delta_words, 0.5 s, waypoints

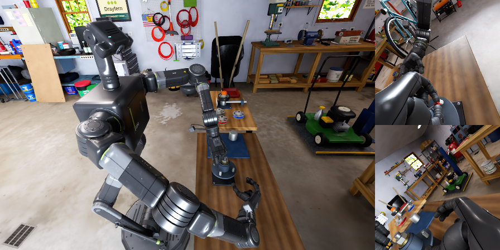R 212 656 466, -27 17 95, 96 0 28, 55, tips 15 12 125, 23 82 126, 7 82 125, -10 40 66, -21 40 59. L 106 645 586, 0 100 0, -29 0 96, 0, tips 17 -36 106, 19 -54 108, 6 -44 65, -10 -43 57, -22 -41 52. Base. Camera 776, -3 57 82, 100 4 0

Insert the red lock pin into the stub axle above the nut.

R right 0 tipaway 0 close 1t500500500i500500500m500500500r500501499l500500500 L right 11 up 1 away 3 ccw 3 tipleft 1t501497499i501504498m500500500r500500500l500500500 B500499500
